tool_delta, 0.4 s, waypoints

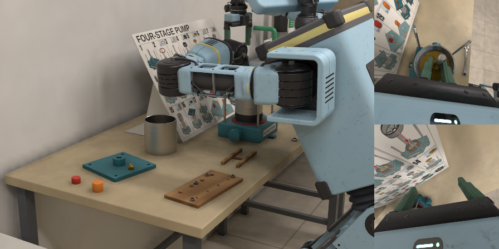R 202 376 2263, 1 100 0, 77 0 64, 101. L 215 477 1913, 34 75 58, 87 -1 -50, 21. Base. Camera 638, 0 30 95, 100 0 0

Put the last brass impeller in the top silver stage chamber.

R500500500 L499500501500500500515 B500500500
